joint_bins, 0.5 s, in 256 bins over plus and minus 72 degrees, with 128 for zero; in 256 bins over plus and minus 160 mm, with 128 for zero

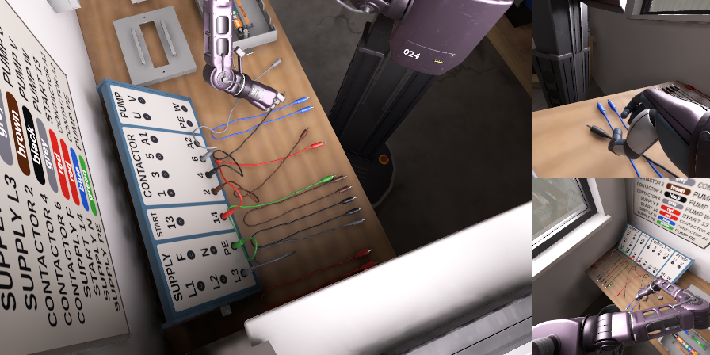R joints -26 95 -24 102 -38 63 86, 189 -329 64, -48 17 -86, 19 98 9, 10, tips 14 23 90, 14 56 91, 5 37 63, -8 34 55, -18 33 50. Torso joints 743. Base. Camera 750 -200 958, -33 -7 -94, -32 95 4

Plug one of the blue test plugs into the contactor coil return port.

125 114 126 128 115 121 130 33 128 128 128 128 128 128 128 128 128 128 128 128 128 128 128 128 128 128 128
